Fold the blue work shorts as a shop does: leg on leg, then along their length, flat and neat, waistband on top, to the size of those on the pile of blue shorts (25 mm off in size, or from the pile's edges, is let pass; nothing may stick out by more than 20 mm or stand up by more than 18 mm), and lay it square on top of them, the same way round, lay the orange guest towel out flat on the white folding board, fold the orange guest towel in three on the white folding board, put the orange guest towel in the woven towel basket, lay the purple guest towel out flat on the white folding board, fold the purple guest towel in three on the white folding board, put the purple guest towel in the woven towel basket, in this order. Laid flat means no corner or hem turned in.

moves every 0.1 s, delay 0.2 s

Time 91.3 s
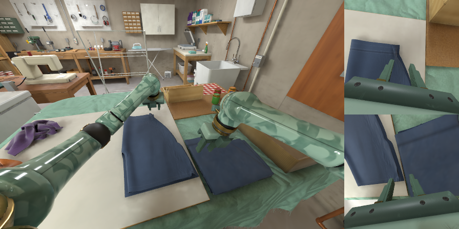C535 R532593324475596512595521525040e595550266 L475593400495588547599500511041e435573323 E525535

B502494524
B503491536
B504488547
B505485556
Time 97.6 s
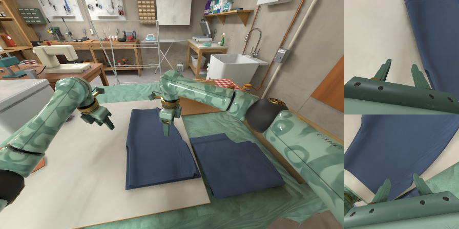C538 R498596345496600498529503596060e564549312 L425595351503597525593506464055e401573276 E492538

R507503504501493498500 L519502494495516501500e511500507
R506504504500492500500 L518502494496516501504
R505505504500492500500 L517502494496516500500
R505505503500493500500 L516502494496515500500
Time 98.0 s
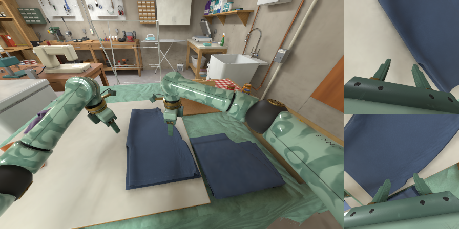C538 R502598348500600500516500599060e564550311 L435596348508598516578503438058e405573279 E492538

R504505503500493500500 L515502495497514501500
R504506503501493500500 L514503495498513502500e503494504
R504506502501494500500 L512505495498513503500
R503505502500494500500 L510506496499512503500
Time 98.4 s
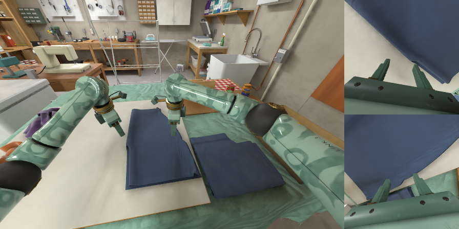C538 R504600350500600499504501600060e565552311 L442597346510599508562500421062e408572281 E492538

R502505502500494500500 L511507496499511503500e505500502
R502505501500495500500 L510508496499510502500e502497502
R502505500500496500500 L508507496499509502500
R502504500500496500500 L507507496499508502500
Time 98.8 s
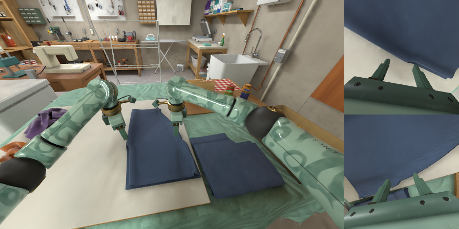C538 R505603351500600500496500600060e565555311 L447600345507600505548501412062e410571283 E492538

R502504501500496500500 L507507497499508502500
R501504501500496500500 L506506498499507502500
R501503500500497500500 L505505498499506502500
R501502500500498500500 L505505497499506502500
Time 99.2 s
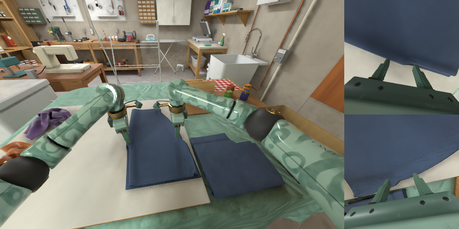C538 R507606352500600500488500599060e565556310 L451604343504600502534501406062e412572283 E492538

R501502500501497500500 L505505497499505501500
R500503500501497500500 L504504498500505501500
R501502500500498500500 L504503498500505501500
R501501499500498500500 L503503498500504501500
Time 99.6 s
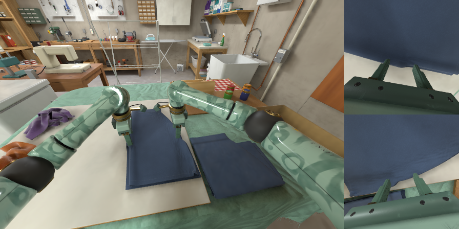C538 R507607352500600500484500599060e566558310 L453607342502600500525500403062e414573284 E492538

R501501499 L502502499500502501500
hold
hold
hold
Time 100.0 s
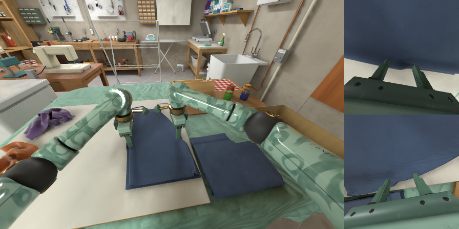C538 R507608352500600500481500598060e566558310 L454608342500600500520500402062e415574284 E492538

R500501500 L500501499
R500502500 L500502500
R500504500 L500504500
R500506500 L500506500
R500508500 L499508500
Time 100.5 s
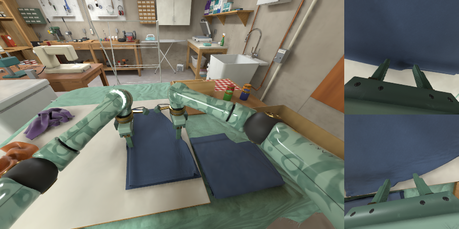C538 R507609352500600500481500598060e566559310 L454609342500600500519500402062e416574284 E492538

R501509501 L499509500
R501509501 L499510500
R501509501 L499510501
R501509500 L500508501
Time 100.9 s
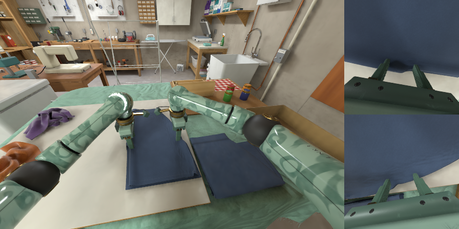C538 R507613353500600500481500598060e565561309 L454613342500600500519500402062e417576283 E492538

R500507500 L500506500
R500504500 L500505499
R500503500 L500503500
L500503500
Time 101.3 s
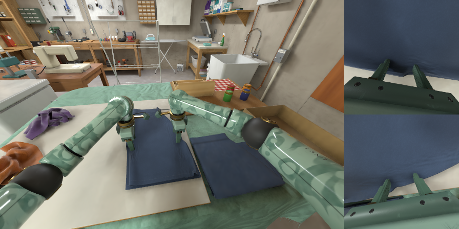C538 R508617353500600500481500598060e565563309 L454616343500600500519500402062e417579282 E492538

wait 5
R500501501
hold
hold
R500501500
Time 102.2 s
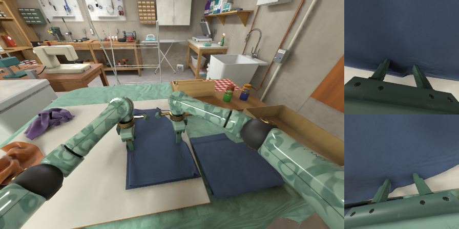C538 R508618353500600500481500598061e564564309 L454617343500600500519500402062e418579282 E492538

R500502500
R500503500
R500503501500500500497 L500502500499500500495
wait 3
R500503500500500500495 L500503499500500500496
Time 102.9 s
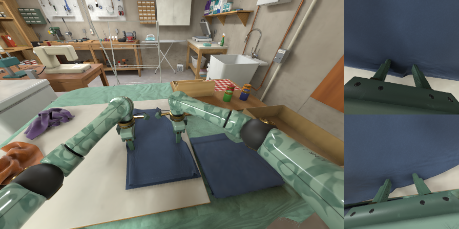C538 R507618354500600500481500598058e564564309 L454617343500600500520500402057e418579283 E492538

hold
hold
R500503500500500500495 L500502499500500500495
hold
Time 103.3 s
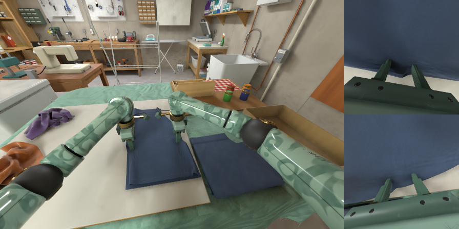C538 R507618354500600500481500598054e564564309 L454617343500600500520500402054e418579282 E492538

hold
R500503500500500500496 L499503500499500500496
hold
hold
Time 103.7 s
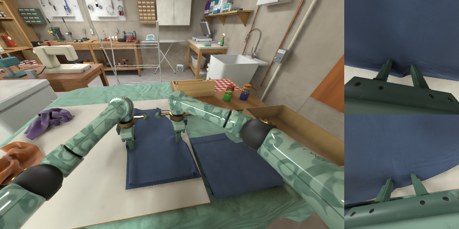C538 R507618354500600500481500598050e564564309 L454617343500600501520501402050e418579282 E492538

R500503500500500500495 L500502499500500500495
hold
hold
R501503499500500500495 L500503500499500501496
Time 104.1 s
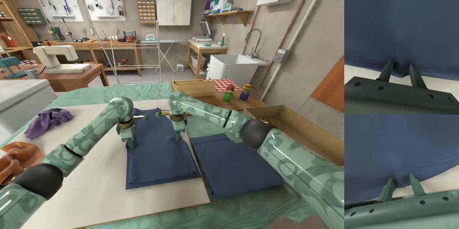C538 R507618354500600500481500598043e564564309 L454617343500600500519500402042e418579282 E492538

hold
R500503500 L500502499500500500500
hold
R500503500500500500496 L499503500500500500495
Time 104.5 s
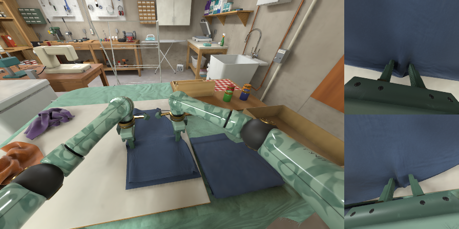C538 R508618354500600500481500598038e564564309 L454617343500600500519500402039e418579283 E492538

hold
L500502499499500500500
hold
R501503500500500500494 L500503499500500500496
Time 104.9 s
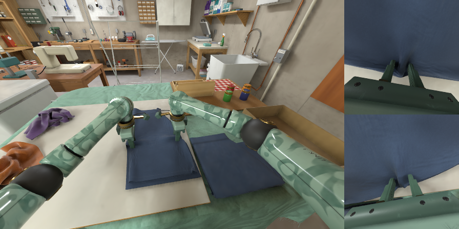C538 R507618354500600500481500598035e564564309 L454617343500600501519501402034e418579282 E492538

hold
hold
hold
R500503500500500499496 L500503500499500500495
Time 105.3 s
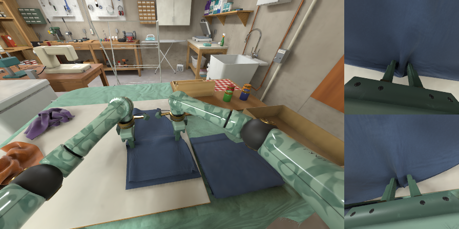C538 R507618354499600500481500598030e565564309 L454617343500600501519501402031e418579282 E492538

hold
hold
hold
R500503500500500500494 L500502499500500500495
hold
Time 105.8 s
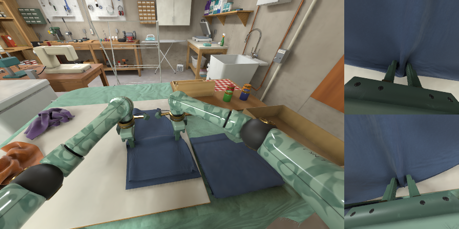C538 R507618354500600500481500598027e564564309 L454617343500600500519500402027e418579283 E492538

hold
hold
R501503500500500500496 L499503499499500500496
Le503504500
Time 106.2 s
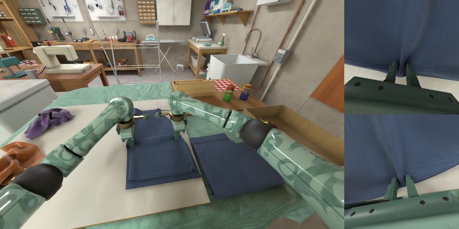C538 R507618354500600500481500598022e564564309 L454617343500600500519500402023e418579282 E492538

hold
L500502500500500501500
hold
R501503500500500500494 L500503499500500500495
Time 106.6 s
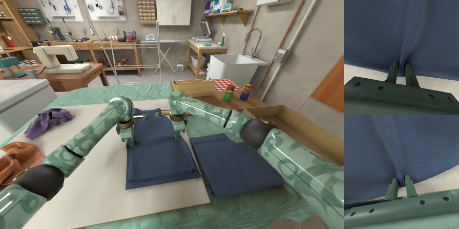C538 R507618354500600500481500598020e564564309 L454617343501600500519500402019e418579282 E492538

hold
hold
hold
R500503500500500500496 L500502500499500501495
hold
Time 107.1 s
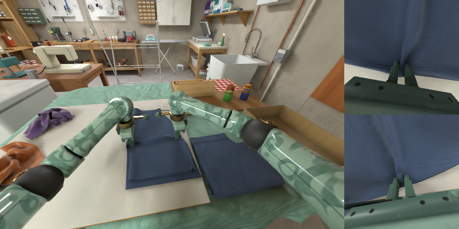C538 R507618354500600500481500598015e565564309 L454617343500600501519500402015e418580282 E492538

L500503500500500500500
hold
R501503500500500500496 L499502499500500500496
hold
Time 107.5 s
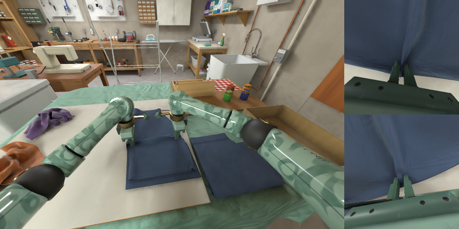C538 R507618354500600500481500598012e564564309 L454617343500600500519500402012e418579282 E492538

hold
hold
R501503500500500499497 L500503500499500500496
hold
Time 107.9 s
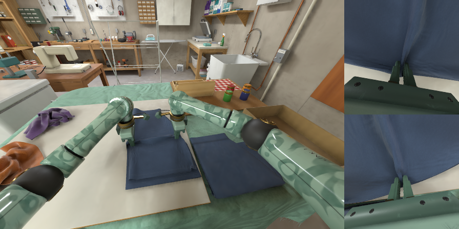C538 R507617354499600500481499598009e565564309 L454617343500600501519501402010e418579282 E492538

hold
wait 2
R501503499499500500490
hold
hold
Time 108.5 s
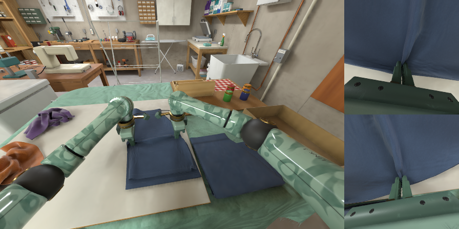C538 R507617354500600501481499598006e564564309 L454617343500600500519500402005e418579282 E492538

hold
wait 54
R501503500500500500510 L500502499500500500504
R501503500500500500505
R501503499500500499504 L500502500500500500505
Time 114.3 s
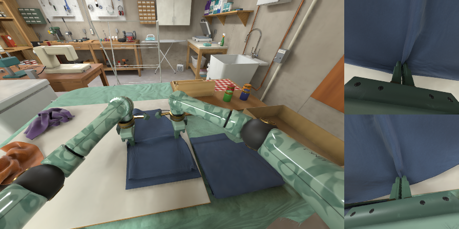C538 R507617354500600500481500598003e565564309 L454617343500600500519500402006e418579282 E492538

hold
hold
hold
R501503500499500500507 L500502499500500501507
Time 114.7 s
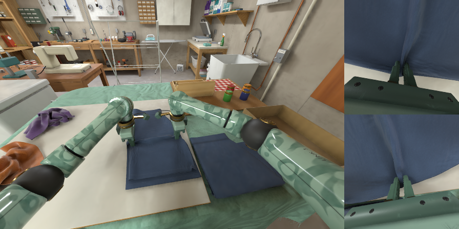C538 R507618354500600501480499598012e565564309 L454617343500600500519500402012e418579282 E492538

hold
R501502500500500500507 L499502500500500500507
hold
R500503500500500500506 L500502500499500500507
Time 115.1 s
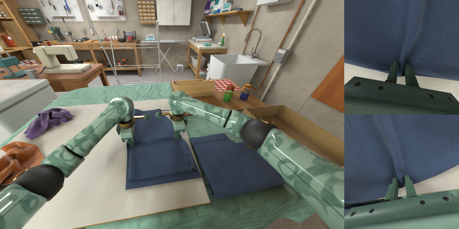C538 R507618354500600500481500598018e564564309 L454617343500600500519500402018e418579282 E492538

hold
R501502499500500500507 L500502499500500500506
hold
R500502500500500500507 L499502500500499500507
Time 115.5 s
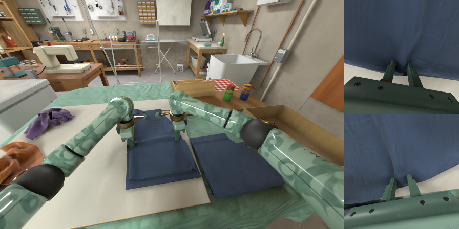C538 R508618354500600500481500598036e564564309 L454617343500600500519500402036e418579282 E492538

hold
R500502500500500499507 L500502500500500501507
hold
R501502499500500500507 L499502499499500500507
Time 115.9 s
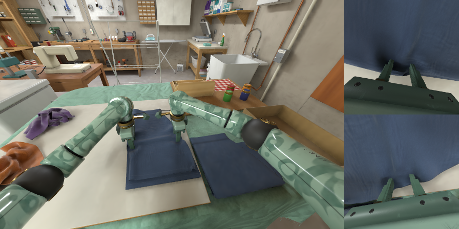C538 R508618354500600500481500598049e565564309 L454617343500600500520500402049e418579282 E492538

hold
R500502500499500500507 L500502500500500500507
hold
R500502500500500500500
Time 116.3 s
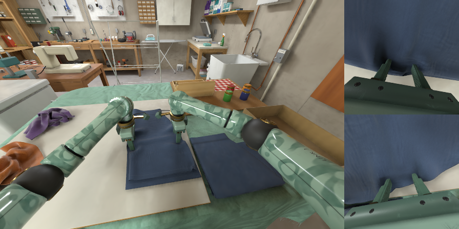C538 R508617354500600500481500598062e565564309 L454617343500600500519500402061e418579282 E492538

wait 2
R501499499 L500498499
R501495499 L500495499
R501491498 L500493499
R500489497 L501490498
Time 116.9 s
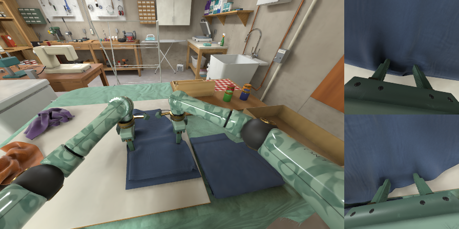C538 R508617354500600500481500598062e565564309 L454617343500600500519500402061e418579282 E492538

R500488497 L501488497
R501488497 L500488497
R502489495 L501491496
R502491494500500500495 L502492494500500500496
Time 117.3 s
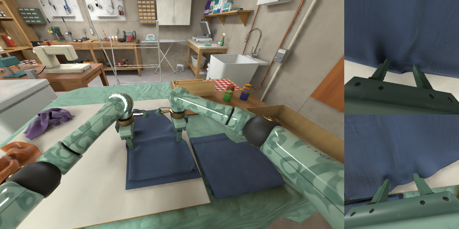C538 R508613353500600500481500598062e566561309 L454612342500600500519500402062e417577283 E492538

R503495492 L503495492
R504498489500501500494 L504498490500501500494
R505499484 L505499486
R506499480500501500495 L505499482500501500495e487495496
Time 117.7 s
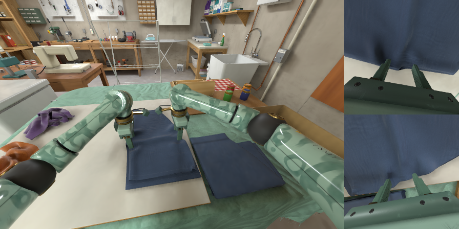C538 R509609350500600500481500598057e569559310 L455609340500600500519500402058e414575283 E492538

R507499476 L507499478
R508499474499501500494 L508499475499501500494
R509499473499502500500 L508499474499501500500
R509499474499501500495e517502496 L507499475500501500495
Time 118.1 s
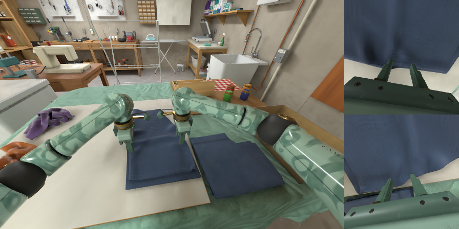C538 R511609343500600501482499598047e576560308 L457609334500600501518501402047e409574281 E492538

R508500475499501500500 L507499477500501500500
R507501477500501499497 L507500479499501499497
R507502479 L507502481
R506505481 L506505483
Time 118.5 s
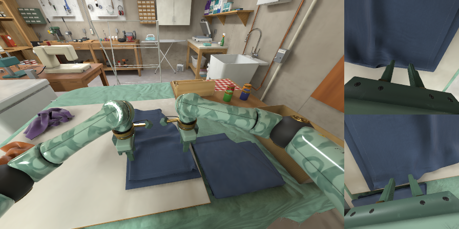C538 R515609330499600500484500599036e583560307 L460609321499600501516501401036e405573279 E492538

R505508484499500500500 L506507486e500508496
R503509488499500500497 L505509489500500500497e502510495
R502509491 L503509491
R501508494 L502507494
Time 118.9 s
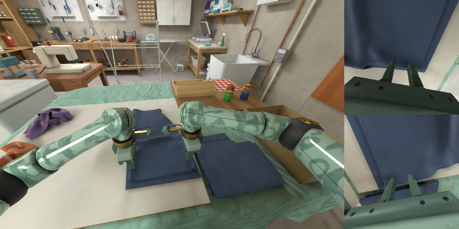C538 R518611322500600500485500599033e588560305 L463611314500600500516500401033e403574277 E492538

R501508497 L501507496
R501508498 L500507497
R500507498 L500507498
R500506499 L500506499
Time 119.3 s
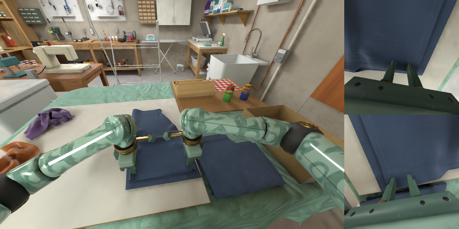C538 R518615320500600500485500599030e589563304 L464615311500600500516500401030e404578276 E492538

R500504499
R500502499
hold
hold
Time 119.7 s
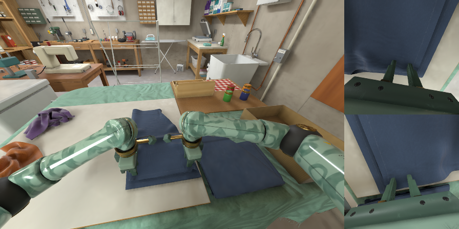C538 R518618319500600500485500599030e589565303 L464617311500600500516500401030e404579275 E492538

L500501499
R500502498 L500501498
R501502496 L500501496
R501502494 L500501495
R501502493 L501501494
R501502493 L501501493
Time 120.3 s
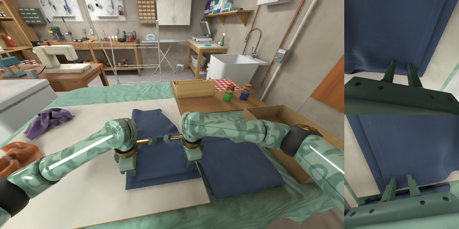C538 R518618319500600500485500599030e589565303 L464617310500600500516500401030e403579275 E492538

R501502492 L501501493
R501502492 L501501493
R501502493 L501501493
R501502494 L501501494
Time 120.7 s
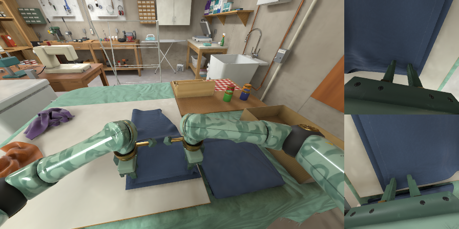C538 R519618317500600500485500599030e590565303 L465617308500600500516500401030e403579274 E492538

R501502495 L500501495
R501502496 L500501496
hold
hold
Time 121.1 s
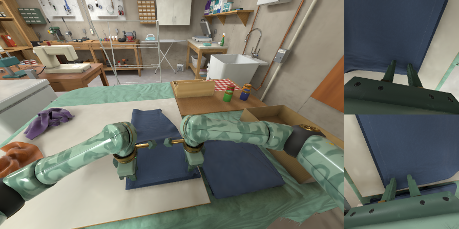C538 R519618315500600500485500599030e590565303 L465617306500600501516500401030e402579274 E492538

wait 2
R500498498 L500498499
R500494498 L500494499
R500491499 L500491500
R500488500 L499489501500500500503e500494504
R500487501 L499488501
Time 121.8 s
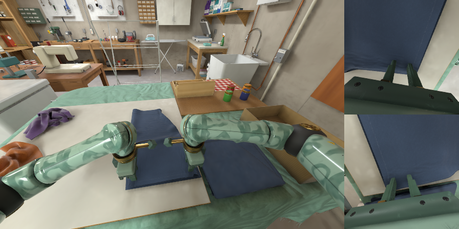C538 R519616314500600500485500599030e590564303 L465616306500600500516500401030e402578274 E492538

R499488502500500500504 L499489502
R498490504500499502500 L498491504500499501500
R498494506500499503504 L497494506500498500505
R498496510500498504500e502507497 L496495509500497500500
